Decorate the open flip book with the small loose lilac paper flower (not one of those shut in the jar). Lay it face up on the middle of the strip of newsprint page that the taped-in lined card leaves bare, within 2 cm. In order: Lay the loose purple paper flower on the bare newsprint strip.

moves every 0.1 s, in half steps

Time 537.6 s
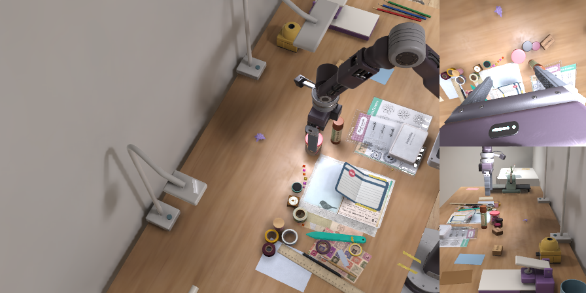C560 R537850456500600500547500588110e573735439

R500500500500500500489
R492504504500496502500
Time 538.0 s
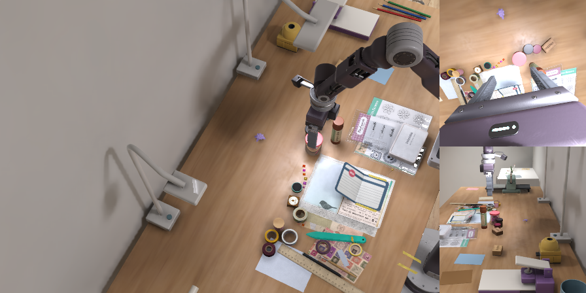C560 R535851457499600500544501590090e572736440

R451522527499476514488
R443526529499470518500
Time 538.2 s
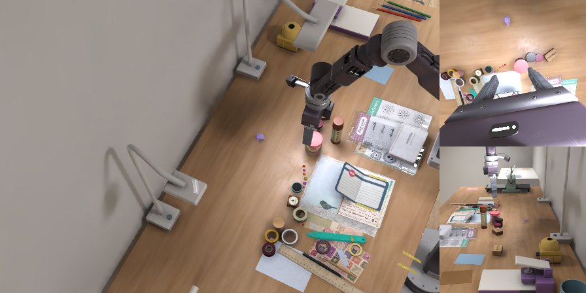C560 R529853460493600499534503594078e570738443

R444526531499468518490
R447522529501466518500
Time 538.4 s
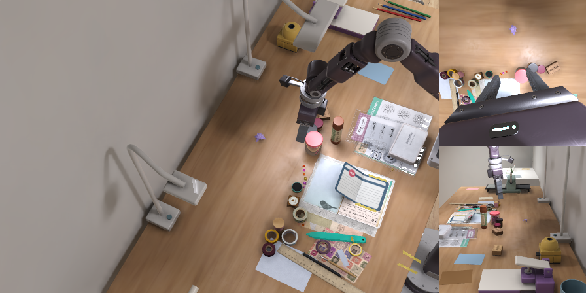C560 R524856463488599498523505597068e568741448

R451520527501466520489
R453522524499466520500
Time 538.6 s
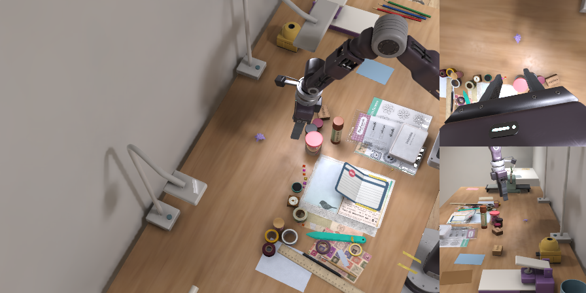C560 R519858466481598496511506599057e567743452

R453522522499468520489
R453522522499468520500
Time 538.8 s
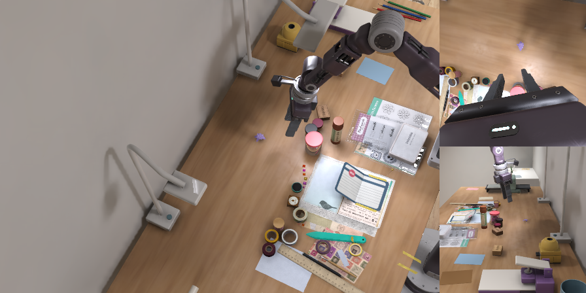C560 R514860468476597493499507600046e567746458

R455524520499468520494
R457526520499466518500
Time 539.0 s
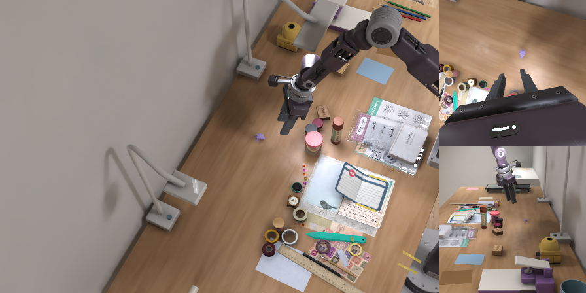C560 R511862470472595490490507599040e567750464

R457528518499466518500
R455532518499466518500
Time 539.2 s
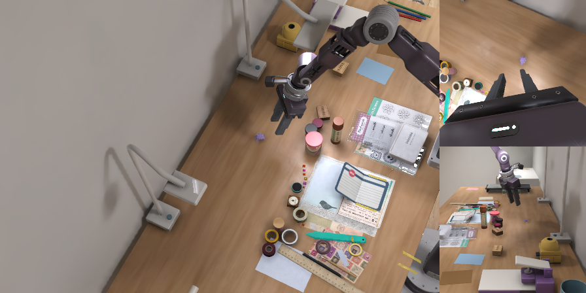C560 R505866472466593485474506596040e567755471

R455536518499468520500
R457542518499468520500
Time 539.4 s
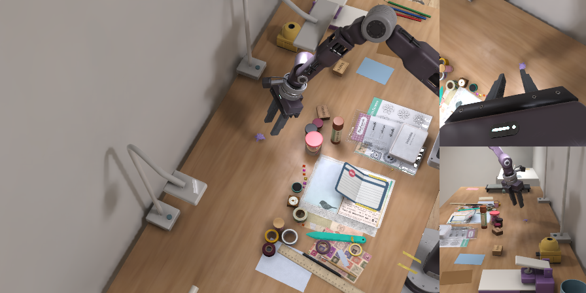C560 R502868473464592482467505594040e567761477

R498500500500500500500
hold
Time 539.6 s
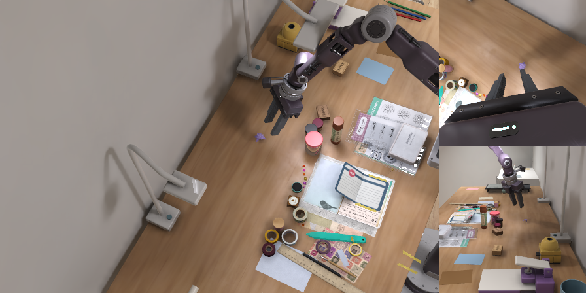C560 R502868473464591482466505594040e567761476

R498500500
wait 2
R500502500
R506502496
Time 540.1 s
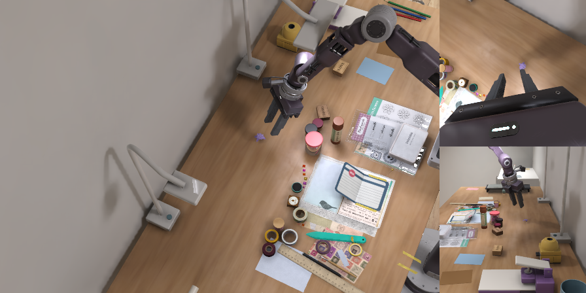C560 R502868473464591482466505594040e567761476

R514502493
R518500493
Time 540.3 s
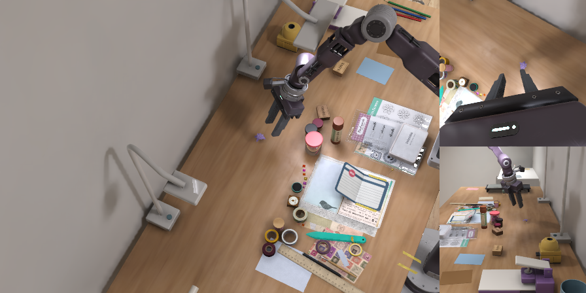C560 R503869472464591482466505594040e567760476

R512502495
hold
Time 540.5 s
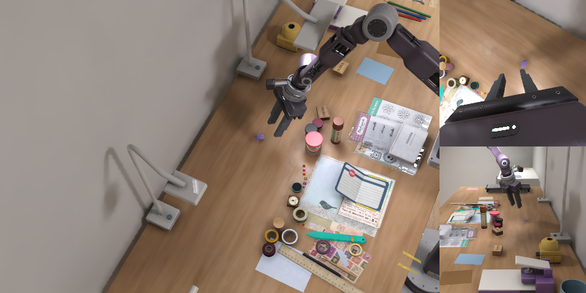C560 R504869472464591482467505594040e568759476

hold
hold
R494508502500498502500
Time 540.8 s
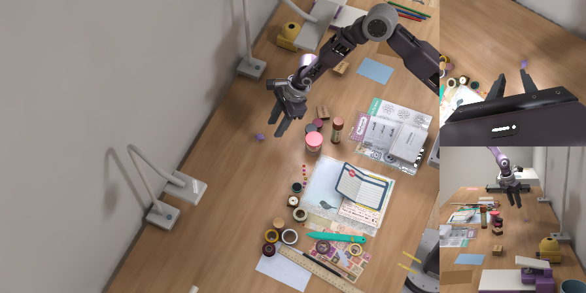C560 R505869472464591482466505594040e568759476

R488516505500496502500
R486522505500494504500
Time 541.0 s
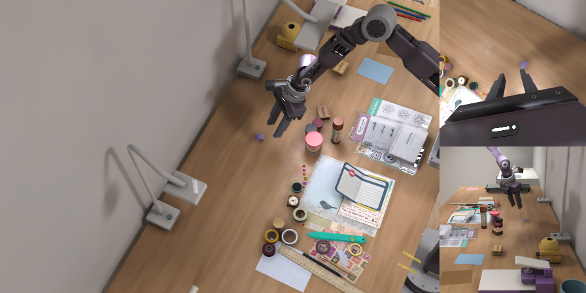C560 R504870472463591482465505594040e567761477

R484522505500492504500
R484522505500490506500
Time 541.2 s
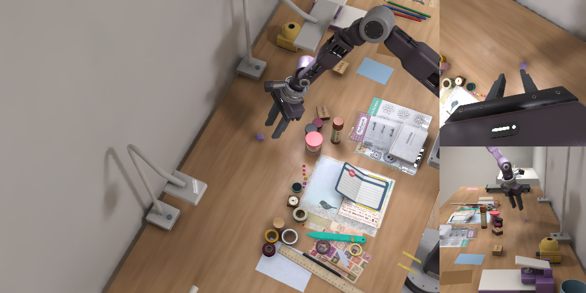C560 R502873472463591481463504593040e567764478

R484520507500490506500
R486520507500490506500
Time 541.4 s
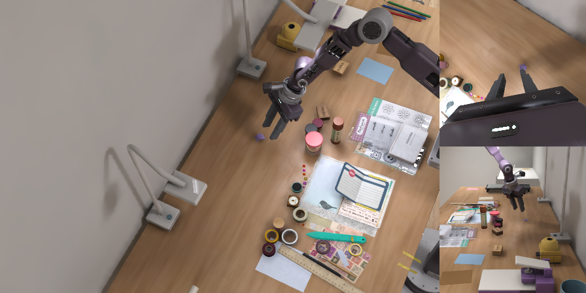C560 R500875473461590479459504591040e567767480

R484522505500490506500
R484522505500490506500
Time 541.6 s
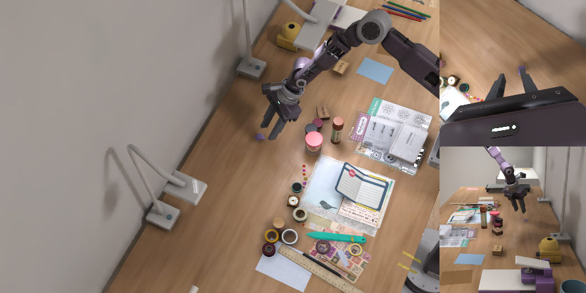C560 R499877473461589478456503590040e566771482

R484522505500492506500
R484522505498492506500
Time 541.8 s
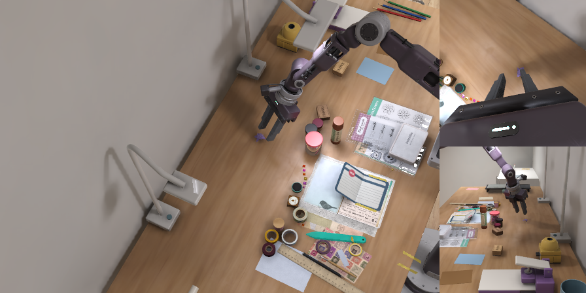C560 R497879474460588477453502588040e566774484

R484522505500492506500
R486522505500492506500
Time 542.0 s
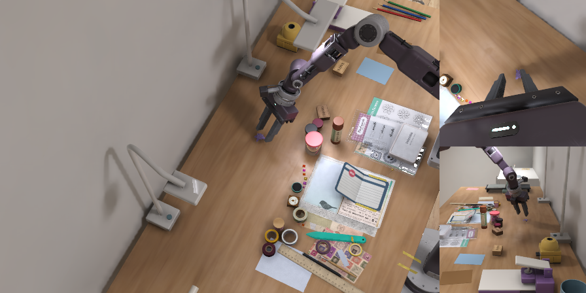C560 R496882474459588475450501587040e566778485

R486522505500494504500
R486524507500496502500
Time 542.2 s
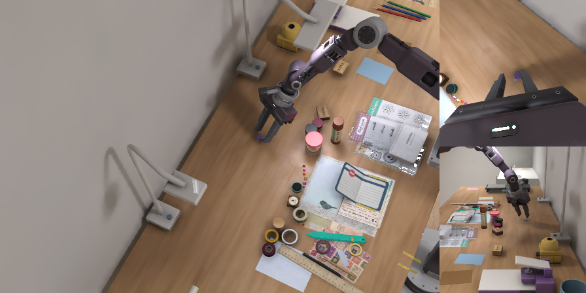C560 R494884475458587474448500585040e566781487

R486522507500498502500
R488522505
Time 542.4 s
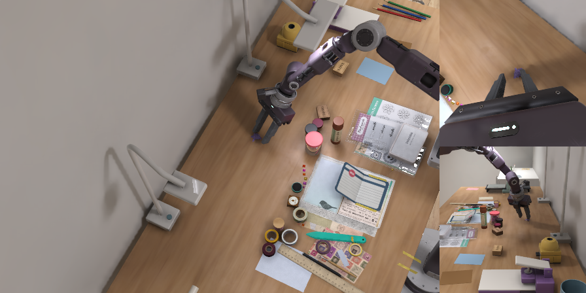C560 R493886476458587474447500585040e566785487

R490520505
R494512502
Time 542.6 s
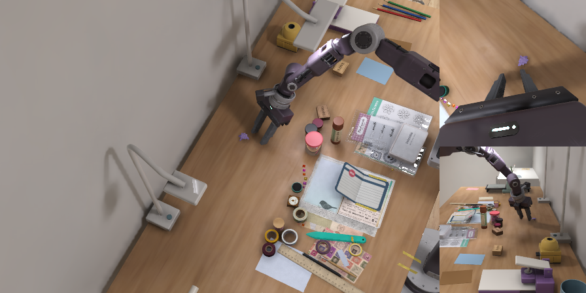C560 R492888476458587473447500585040e565787487

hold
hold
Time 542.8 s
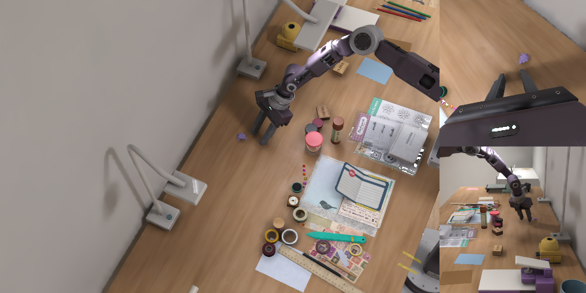C560 R492889476458587473447500585040e565788487

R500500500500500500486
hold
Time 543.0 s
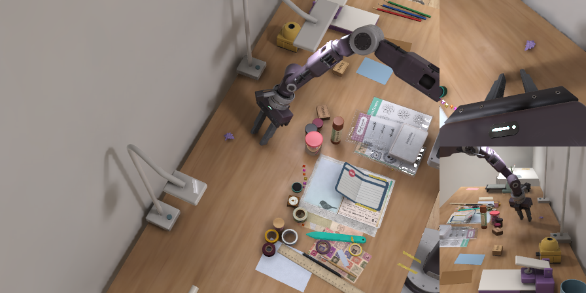C560 R492889476458587473447500585040e565788487

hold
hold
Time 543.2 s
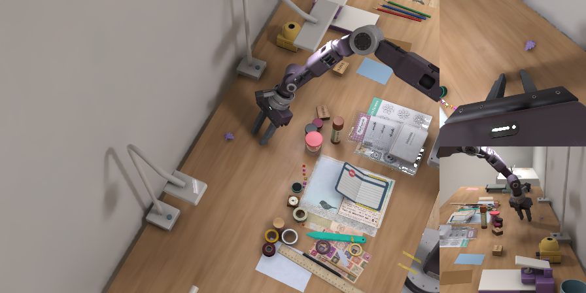C560 R492889476458587473447500585027e565788487

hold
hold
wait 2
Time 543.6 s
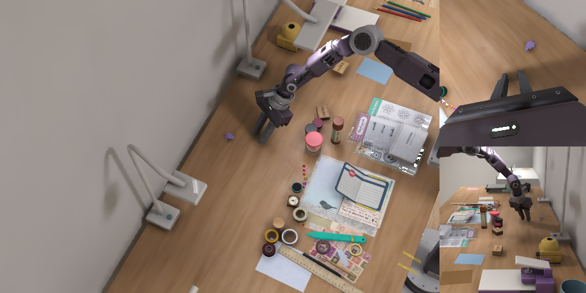C560 R492889476458587473447500585026e565788487

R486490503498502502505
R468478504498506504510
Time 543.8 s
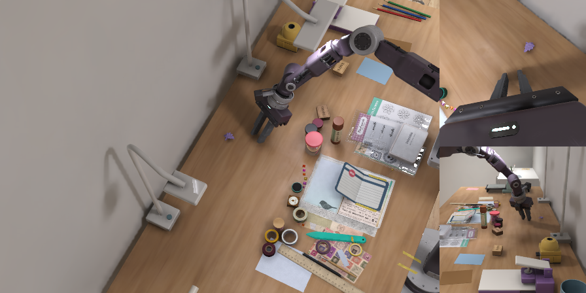C560 R490888477457586473448500585026e565788487

R442472505495510510500
R418474504493514514514
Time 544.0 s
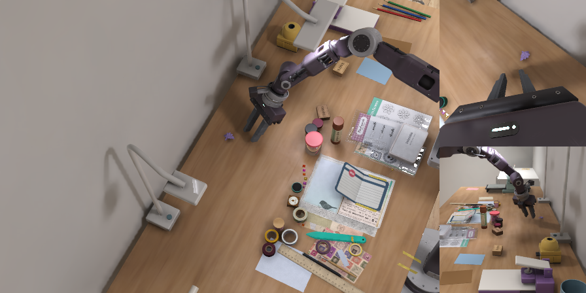C560 R483885477452584473451500587039e564789486

R412488507493514514500
R416498506493514514500
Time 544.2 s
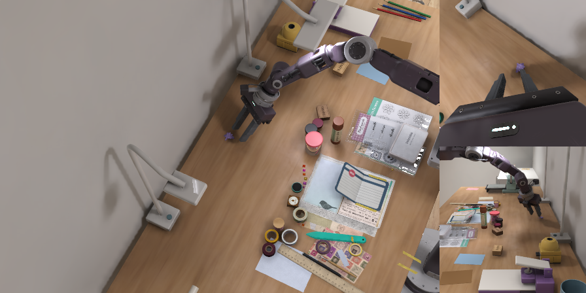C560 R476884477449582474455500589040e562794484

R436508507
R458514504
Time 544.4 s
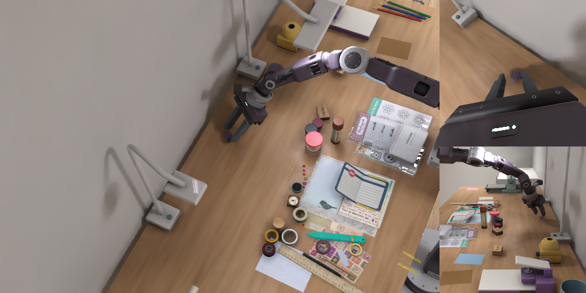C560 R468885478445579474458501591040e559801481

R480512501
R492506500
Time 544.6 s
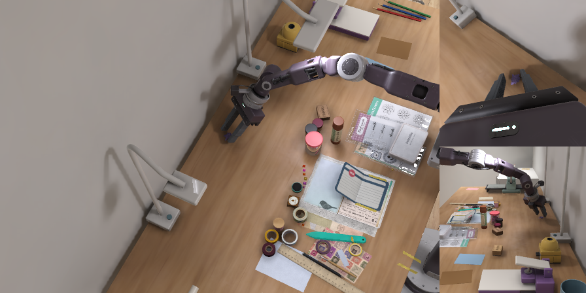C560 R467886478445579474458500591040e558805478

hold
hold
hold
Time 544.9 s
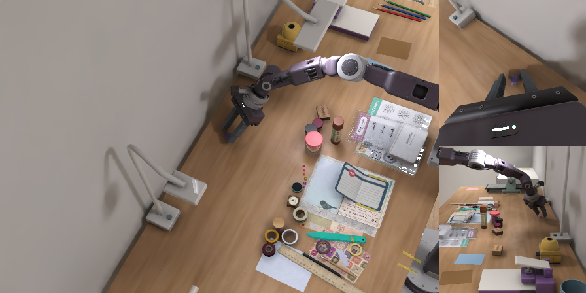C560 R467886478444579474458500591040e557805478

R498506502
R498512504
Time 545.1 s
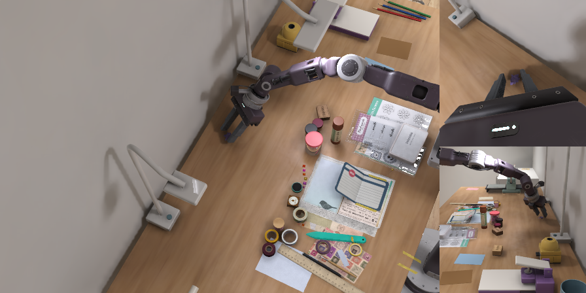C560 R467887478444579474458500591040e557806478

R500514504
R500514502
